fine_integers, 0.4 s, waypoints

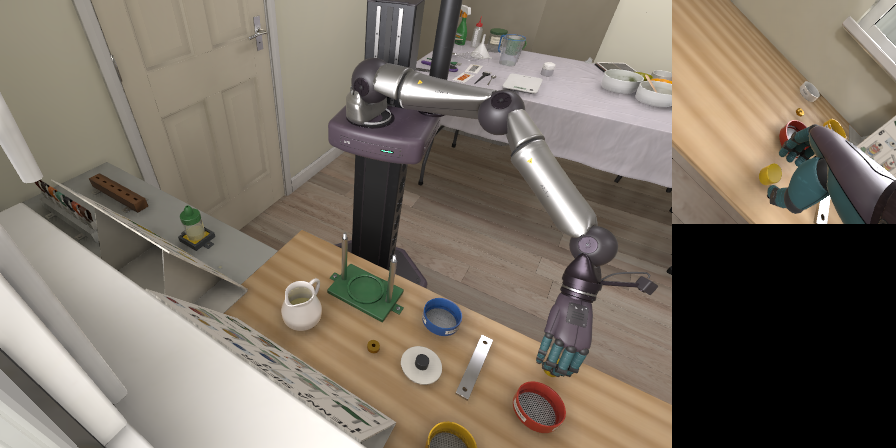R 492 587 54, 0 0 -100, 100 3 0, 43, tips 15 18 125, 21 76 126, 4 76 126, -13 76 121, -28 78 109. Base. Camera 1053 343 771, -69 -31 -66, -41 91 0
49238,58731,5375,21829,22550,-54,4327,1531,1751,12471,2074,7591,12569,384,7564,12551,-1284,7600,12141,-2769,7809,10932,0,0,0

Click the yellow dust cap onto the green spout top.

49242,58685,2842,21824,22561,-20,4061,1529,1878,12440,2072,7439,12593,386,7441,12576,-1286,7562,12137,-2766,7735,10933,1,-6,0
